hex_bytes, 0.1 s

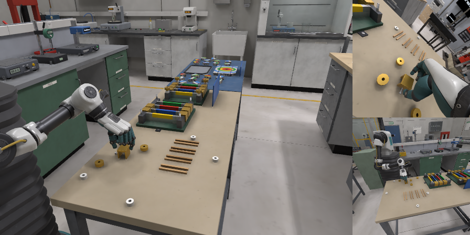R -205 484 780, 0 100 0, 98 0 -18, 30, tips 15 16 124, 15 78 125, 6 44 74, -10 40 66, -21 40 59. Base. Camera 1381, -1 43 90, 100 1 0

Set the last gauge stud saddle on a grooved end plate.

7FF803823800800800AF7800800800800800800800800800800800800800800800800800800
